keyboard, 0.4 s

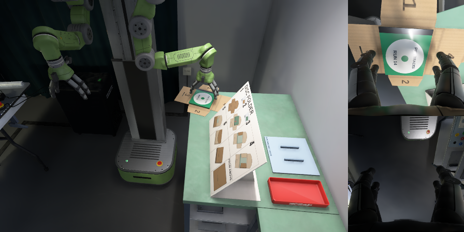R -481 604 772, 0 100 0, 99 0 -12, 126, tips 18 -74 147, 18 74 147, -18 74 147, -18 -74 147. L 142 807 1005, 0 100 1, 92 0 -39, 126, tips 18 74 147, 18 -74 147, -18 -74 147, -18 74 146. Base. Camera 1677, -3 70 71, 100 4 0

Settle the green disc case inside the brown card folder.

L> a3 f29 s1 e2
